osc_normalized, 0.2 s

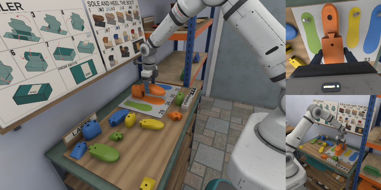R 647 -1 94, 0 0 -100, 24 -97 0, 69. Base. Camera 145 565 501, 61 -61 -51, -73 -68 -7

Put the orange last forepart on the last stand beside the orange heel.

[0.004, 0.000, -0.130, 0.000, 0.000, 0.000, -0.07, 0.000, 0.000, 0.000]
